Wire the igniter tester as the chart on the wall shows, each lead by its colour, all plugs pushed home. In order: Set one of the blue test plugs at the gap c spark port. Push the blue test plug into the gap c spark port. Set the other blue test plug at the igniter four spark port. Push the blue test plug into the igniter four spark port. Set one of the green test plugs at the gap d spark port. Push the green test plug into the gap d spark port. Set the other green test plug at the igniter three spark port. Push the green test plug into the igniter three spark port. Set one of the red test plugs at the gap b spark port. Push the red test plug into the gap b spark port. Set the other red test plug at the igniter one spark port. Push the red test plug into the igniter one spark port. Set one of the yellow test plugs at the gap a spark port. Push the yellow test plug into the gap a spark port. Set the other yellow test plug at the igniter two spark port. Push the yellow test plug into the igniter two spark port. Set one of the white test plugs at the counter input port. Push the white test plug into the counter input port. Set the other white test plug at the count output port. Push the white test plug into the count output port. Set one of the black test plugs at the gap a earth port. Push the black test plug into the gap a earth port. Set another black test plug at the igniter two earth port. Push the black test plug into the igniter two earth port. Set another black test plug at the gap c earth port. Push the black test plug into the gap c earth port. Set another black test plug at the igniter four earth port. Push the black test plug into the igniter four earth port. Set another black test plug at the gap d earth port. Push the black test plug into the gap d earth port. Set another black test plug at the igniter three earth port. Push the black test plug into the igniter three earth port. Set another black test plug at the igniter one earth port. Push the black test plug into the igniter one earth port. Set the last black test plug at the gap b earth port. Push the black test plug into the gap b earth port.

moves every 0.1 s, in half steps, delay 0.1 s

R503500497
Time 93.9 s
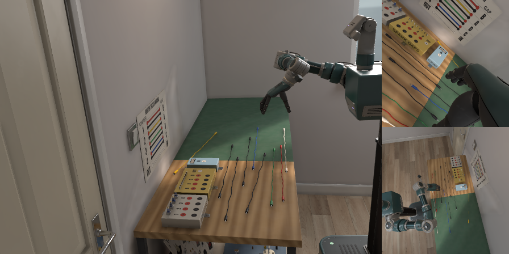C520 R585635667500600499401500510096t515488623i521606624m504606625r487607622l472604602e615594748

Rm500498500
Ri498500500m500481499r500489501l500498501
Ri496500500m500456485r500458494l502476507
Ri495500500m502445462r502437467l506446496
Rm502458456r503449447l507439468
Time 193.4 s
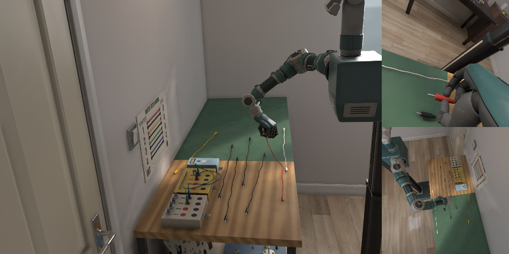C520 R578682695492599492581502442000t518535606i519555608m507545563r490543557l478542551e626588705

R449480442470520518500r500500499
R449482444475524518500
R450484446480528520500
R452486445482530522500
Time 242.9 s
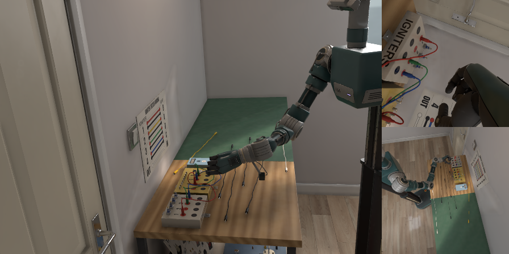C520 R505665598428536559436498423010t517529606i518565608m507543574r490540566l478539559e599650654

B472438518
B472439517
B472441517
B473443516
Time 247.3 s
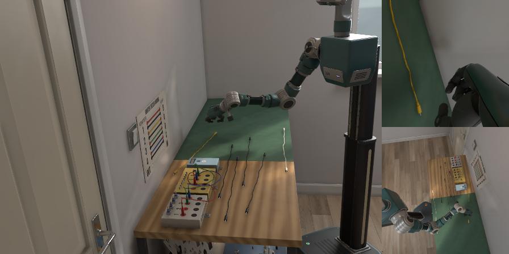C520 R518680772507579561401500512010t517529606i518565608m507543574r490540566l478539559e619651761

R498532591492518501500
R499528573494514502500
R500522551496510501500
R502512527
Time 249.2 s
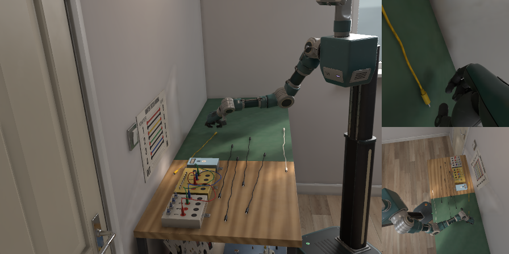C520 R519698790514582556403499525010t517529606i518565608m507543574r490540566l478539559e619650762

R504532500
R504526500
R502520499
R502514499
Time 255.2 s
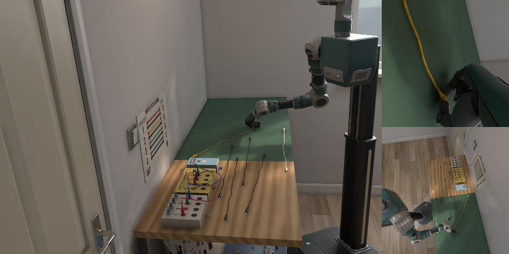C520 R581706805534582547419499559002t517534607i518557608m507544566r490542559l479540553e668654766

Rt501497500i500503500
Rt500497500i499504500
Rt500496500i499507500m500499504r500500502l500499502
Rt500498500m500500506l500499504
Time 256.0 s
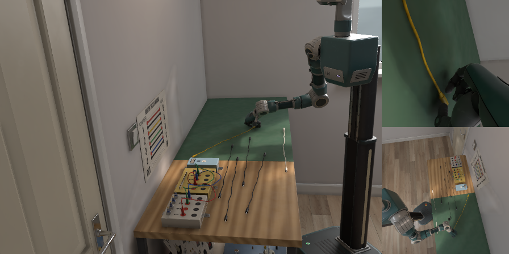C520 R581706805534582547419499559010t517529607i518565608m506544573r490542562l478539558e668654766

R501496497m500500501r500500502l501500501
hold
R502488499r500500502
R500476500
R499458498r500499501
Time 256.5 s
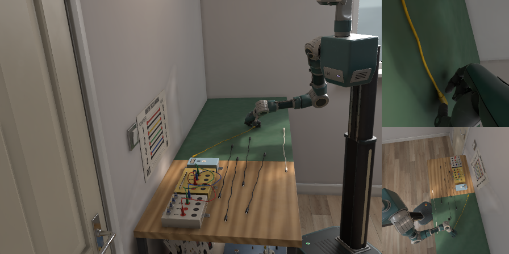C520 R581704805534582547419500559010t517529607i518565608m506543574r490542564l479539559e668654767

R501446497r500499501
R501438497
R502438499r500499501e497490520
R502452499
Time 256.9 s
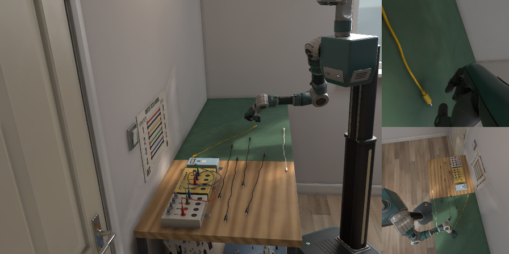C520 R581693804533582547419499559010t518529607i518565608m506543574r490541565l479539559e668653769

R502474499
hold
hold
R499500498
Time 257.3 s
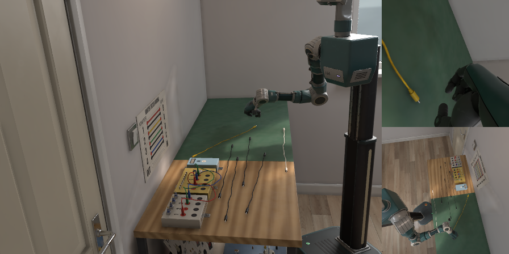C520 R581688805534582547419500559010t518529607i518565608m506543574r490540566l479539559e668652770

hold
hold
R499500498
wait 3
R501498497494486502500
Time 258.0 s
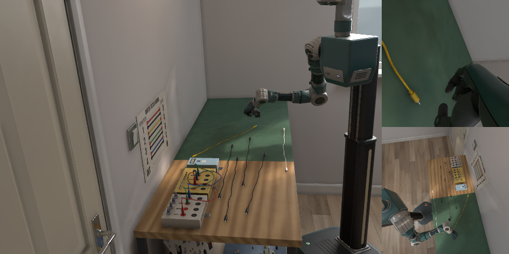C520 R580688804534582547419500559010t518529607i518565608m506543574r490540566l479539559e668652770

R499496496491470503500
R499496496489464504500
R499496496489464504500
R497496497487462505500
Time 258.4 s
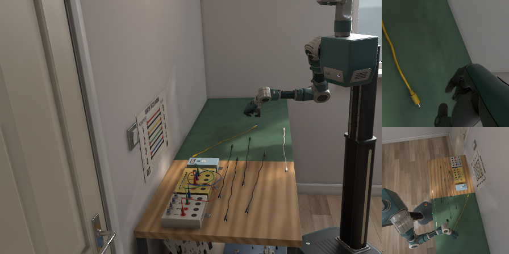C520 R579688804521586547408501539010t518529607i518565608m506543574r490540566l479539559e675647775

R497496497487462505500
R497496497489464504500
R497498497489464504500
R497498497488462502500
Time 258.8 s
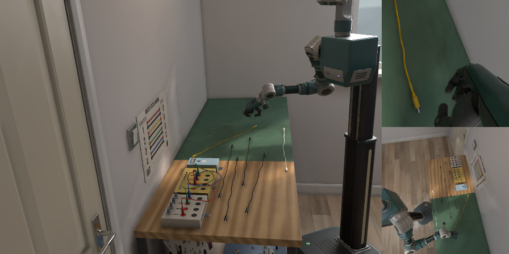C520 R578688804508589544401501516010t518529607i518565608m506543574r490540566l479539559e682638784

R497498497487462500500
R497498497487464499500
R497498497487464499500
R497498497487464499500e491434550
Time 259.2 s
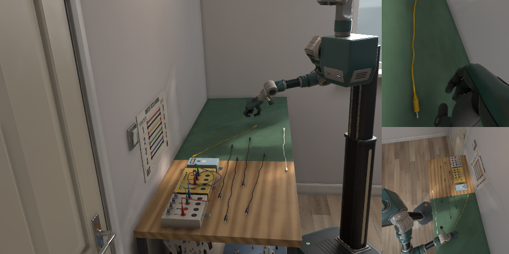C520 R577688803496594535401501486010t518529607i518565608m506543574r490540566l479539559e683624795

R499498496487464499500e489448538
R497498497489464498500e484458532
R496498495490464495500e478466527
R496498495489464493500e475480520
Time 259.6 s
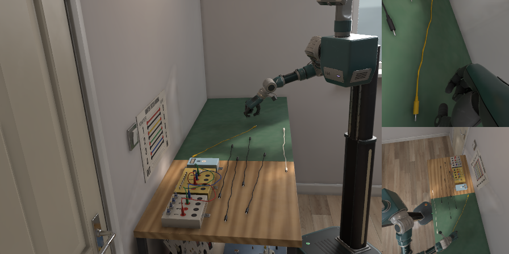C520 R576688802490596527407501463010t518529607i518565608m506543574r490540566l479539559e680615802

R496498495489462493500e475502507
R496500495489462493500e476526494
R495498493489462493500e472538489
R495498493489462493500e466528495
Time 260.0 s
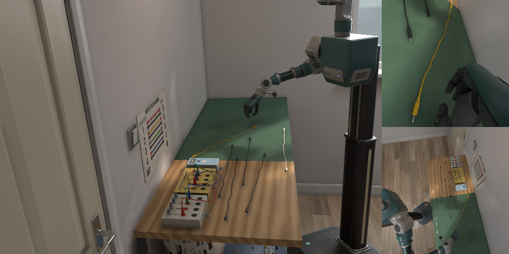C520 R575688801489598515422501437010t518529607i518565608m506543574r490540566l479539559e676618802

R495498493489462493500
R496500495493462492500
R496500495494464489500
R496500495494464489500
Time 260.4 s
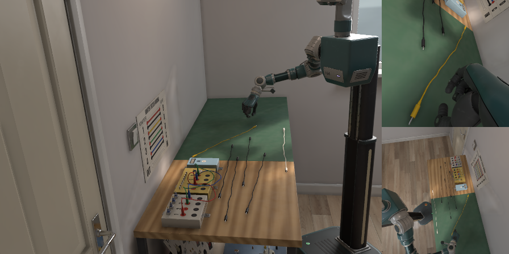C520 R574688801491599507439500421010t518529607i518565608m506543574r490540566l479539559e667619804

R496498495494464489500
R497500497496462489500
R497500497496462489500
R496500495495464487500
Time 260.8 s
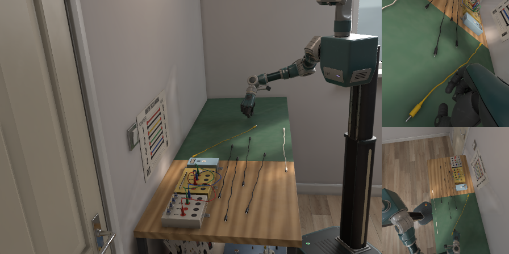C520 R573688800498600502463500407010t518529607i518565608m506543574r490540566l479539559e656617806

R498500494495464487500
R498500494498464488500
R498500494500464489500
R498500494502462489500
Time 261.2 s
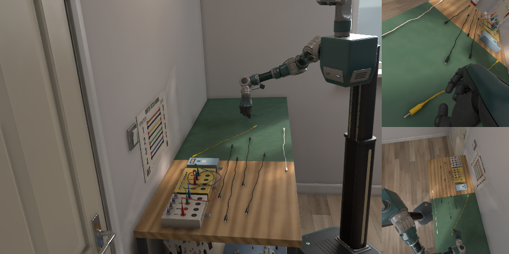C520 R573688799506600499488500401010t518529607i518565608m506543574r490540566l479539559e643615807

R498500494501462487500e433488493
R499502496500464487500e431486492
R499502496500464487500
R500500496502464489500
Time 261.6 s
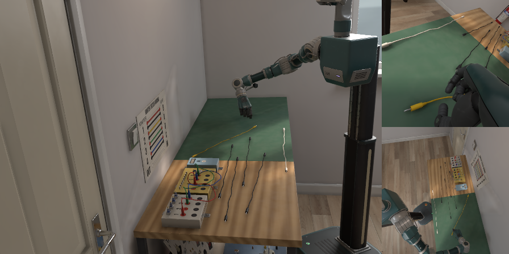C520 R572688799516599503518500402010t518529607i518565608m506543574r490540566l479539559e630612806

R502500495505464490500
R502502495505464490500
R500502494505462490500
R500502494507462489500
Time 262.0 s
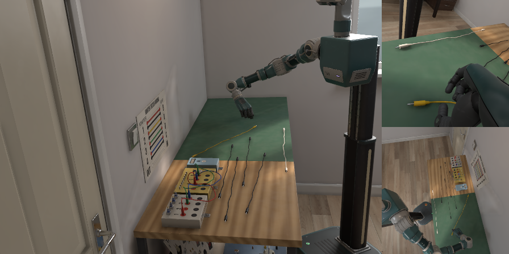C520 R572689799521597510540500408010t518529607i518565608m506543574r490540566l479539559e622615801

R500504496507464489500
R502504495507464489500
R502504495505466492500e467508480
R503502497504478494500
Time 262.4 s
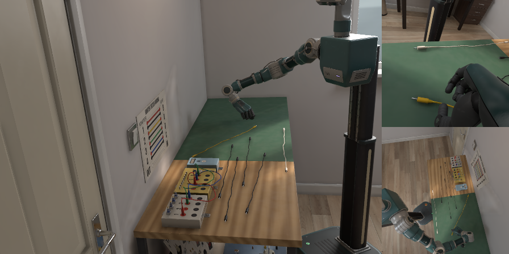C520 R572690799525594521565500424010t518529607i518565608m506543574r490540566l479539559e616617797

hold
R504498499
hold
hold
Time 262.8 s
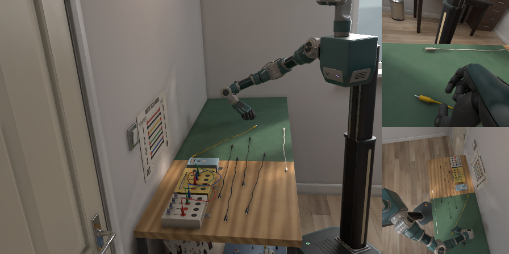C520 R572690799525594523568500426010t518529607i518565608m506543574r490540566l479539559e615617797

hold
R506498498
R507498497
hold
hold
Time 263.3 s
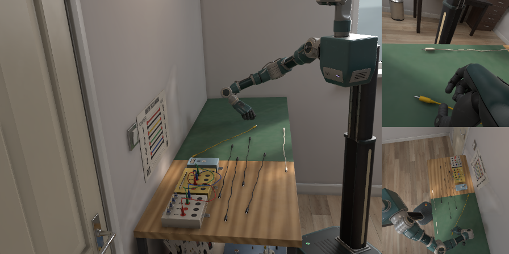C520 R572690799525594523567500426010t518529607i518565608m506543574r490540566l479539559e615617797

hold
R514514503500496500500
R524530508500490500500
R531542510500488500500
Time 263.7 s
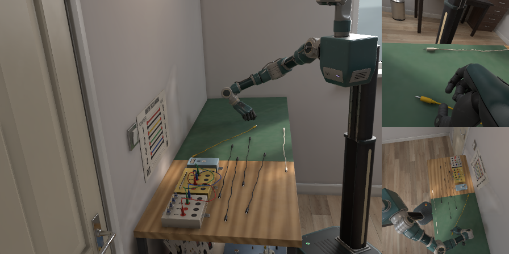C520 R574693800525594524570500428010t518529607i518565608m506543574r490540566l479539559e616618797

R529542510501486502500
R524540508501488502500
R519536506500492500500
R514532503500496500500
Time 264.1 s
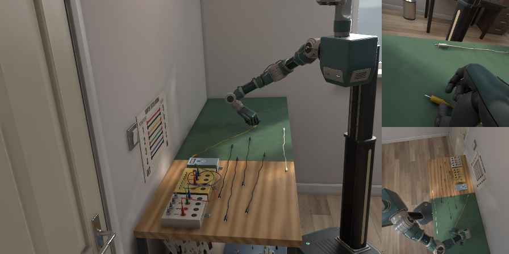C520 R579703802523594526575500434010t518529607i518565608m506543574r490540566l479539559e618621796

R509526501
R507520502
R506514500
R504506499
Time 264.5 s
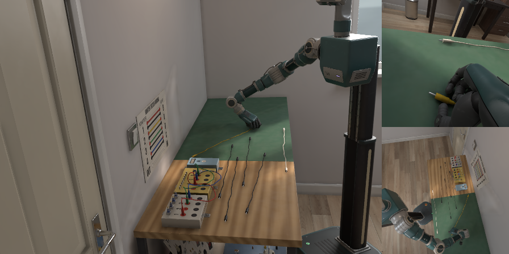C520 R580707802522594526576500435010t518529607i518565608m506543574r490540566l479539559e617623794

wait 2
Ri500499500
R504500499
Rt500503500i500497500
Rt500505500i501495500
Ri501495500
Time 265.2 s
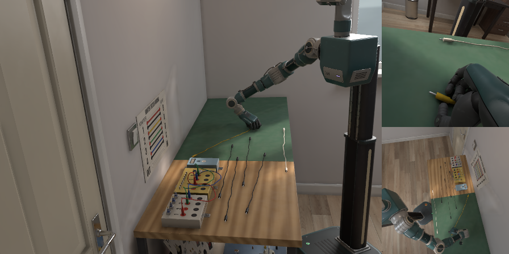C520 R580707802522594526576500435007t518531606i518563608m506543574r490540566l479539559e617623794

Ri501495500
Ri500495500
Rt499501500i500495500
Rt500502500i500497500
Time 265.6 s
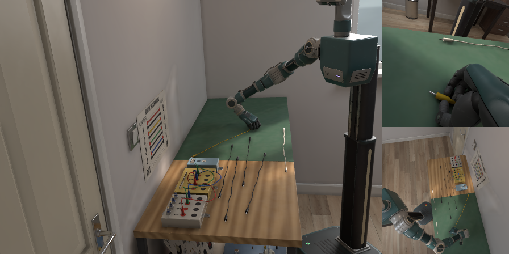C520 R580707802522594526576500435001t518534607i518557608m506543574r490540566l479539559e617623794

Rt500500499i500499499
R502502499t501502498i501497498m500500498r500501498l500500498
Rt500504497i501494496m500500497r500500497
Rm500500497r500500497l501500497
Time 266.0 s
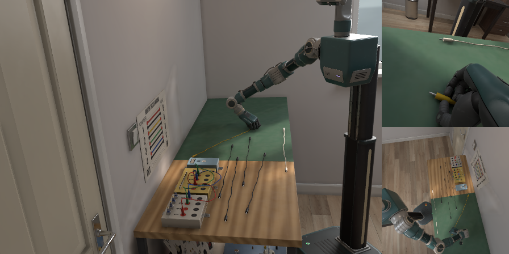C520 R580707802522594526576500435000t518534605i519556607m506544572r490540564l479539558e617623794

R504498499t500506498i501494498m500500497r500500497
Rm500500497r500500497l501501498
R504500499t500504499i501496499m500500497r500500497l500500498
Rt500502499i500498499m500500497r500500497l500500498
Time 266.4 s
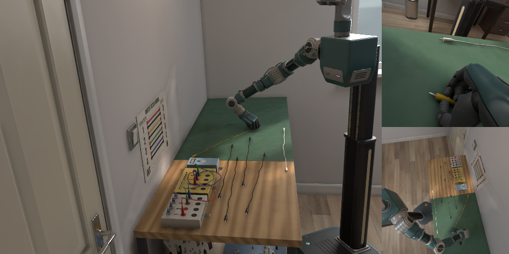C520 R580707802522594526576500435000t518535606i519555608m506544568r490540561l479540555e617623794

Rm500500497l500500498
Rt500503499i500497499r500501498
Rm500501498l500501499
Rt501504498i501496498m500501498r499501498l500501499
Rt501505498i501495498l500501498
Rm500501498r499501498
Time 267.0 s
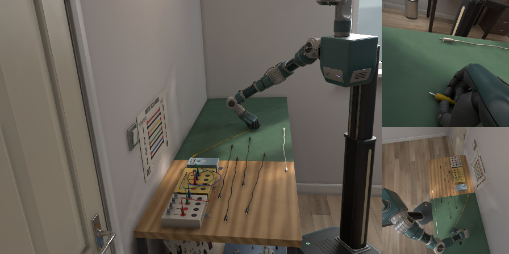C520 R580707802522594526576500435000t518535606i519555607m506545564r490541558l479541552e617623794

R504498499t500506497i501494497l500501499
R504492499t500507497r500501499
R504484499t500506497r500502499
R504470499t500503499i500497499
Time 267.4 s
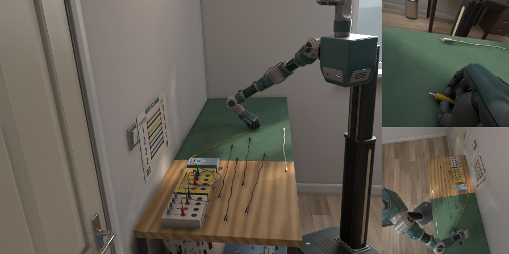C520 R580706802522594526576500435000t518535606i519555607m506545563r490542556l478542551e618622795

R504460499m500499501r500501500
R502448499r500500501
R502440499m500499502l501499501
R504430499r500499501
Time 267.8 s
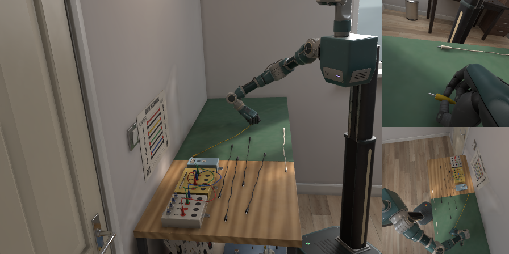C520 R580695802522594526576500435000t518535606i519556608m506544564r490543557l478541552e620616800

R504424499
R504426499
R503436497i501496498
R503462497i501497498
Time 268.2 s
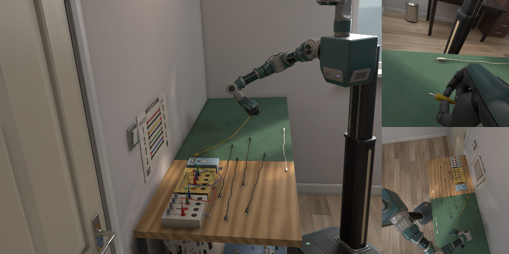C520 R580682802522594526576501435000t518535606i519556608m506544565r490542557l479541552e622606805

R502484499
hold
hold
hold
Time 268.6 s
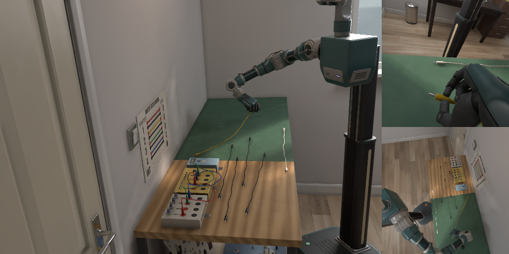C520 R580680802522594526576500435000t518535606i519556608m506544565r490542557l479541552e622605806

hold
R503480497e498478505
R503460497e493456511
R504448499t501503499e494448513
R506454498
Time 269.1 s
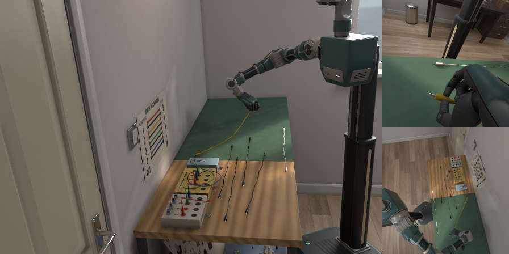C520 R580674802522594526576500435000t518535606i519556608m506544565r490542557l479541552e621597808

R504470499r500500501
hold
hold
hold
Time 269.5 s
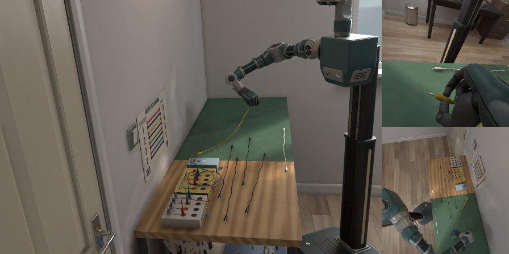C520 R580670802522594526576500435000t518535606i519556608m506544565r490542558l479541552e621594808

hold
R504498499 B500501500
B502504500
B506511500
B512520500
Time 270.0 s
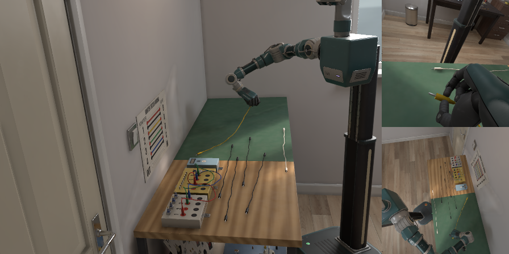C520 R580670801522594526576500435000t518535606i519556608m506544565r490542558l479541552e621594806

B517528500
B521536500
B524542500
B527548499
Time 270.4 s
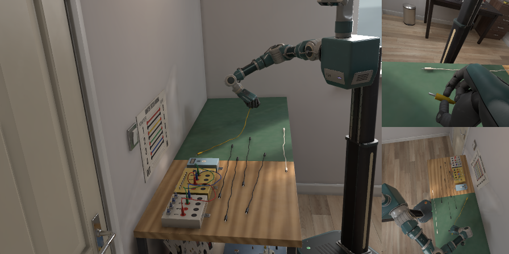C520 R577670787522594526576500435000t518535606i519556608m506544565r490542558l479541552e618593791

B530553499
B533557499
B535560500
B536562499
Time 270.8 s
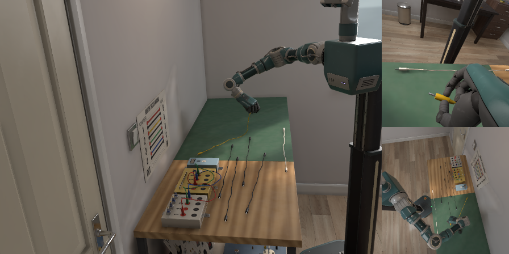C520 R572670758522594526576500435000t518535606i519556608m506544565r490542558l479541552e613593764

B536563499
B536562499
B535561500
B534559500
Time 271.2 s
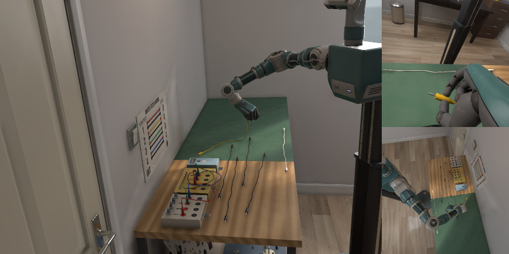C520 R566670729522594526576500434000t518535606i519556608m506544565r490542558l479541552e608594735

B532555499
B530551499
B526545500
B523539500
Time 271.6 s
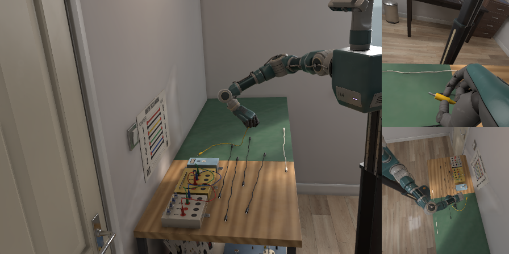C520 R561670704522594526575500434000t518535606i519556608m506544565r490542558l479541552e603594710

B518532500
B514525499
B510517500
B505509500
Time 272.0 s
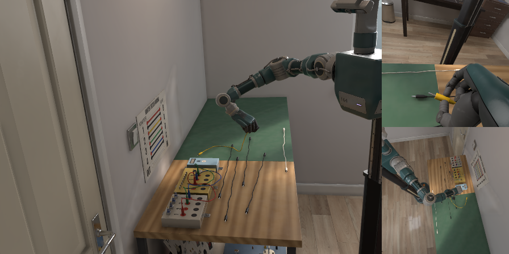C520 R559670692522594526575500434000t518535606i519556608m506544565r490542558l479541552e601594698

hold
hold
hold
hold
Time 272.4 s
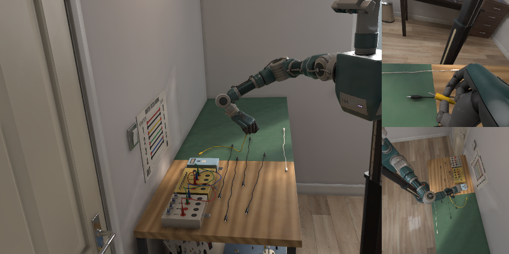C520 R559670692522594526575500434000t518535606i519556608m506544565r490542558l479541552e601594697

hold
hold
hold
hold
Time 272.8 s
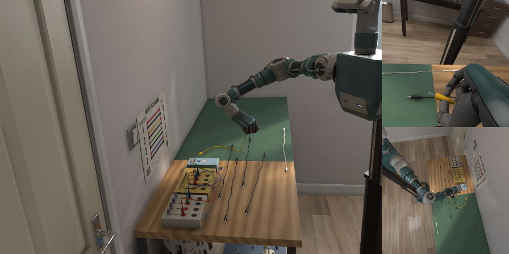C520 R559670691522594526575500434000t518535606i519556608m506544565r490542558l479541552e600594697

hold
R504504499
R504516499e499522498
R504532499e499540498
